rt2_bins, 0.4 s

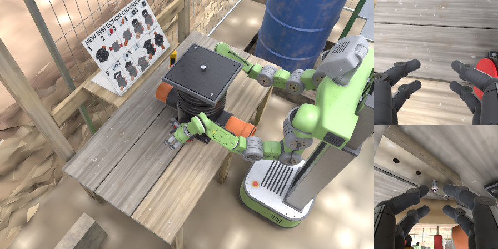R 765 -120 59, 41 40 -82, -70 72 0, 21, tips 18 -18 147, 18 19 147, -18 19 146, -18 -18 147. L 590 414 205, 55 14 -82, 10 -99 -10, 45, tips 19 30 147, 18 -31 146, -18 -31 147, -18 31 147. Base. Camera 121 1011 1474, 30 -47 -83, -84 -54 0

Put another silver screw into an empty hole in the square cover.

0 128 128 128 128 128 128 227 128 132 128 128 124 128 128 125 128 128 132 128 128 128 128 128 128 128 163 128 128 128 128 128 128 128 128 128 128 128 128 128 128 128
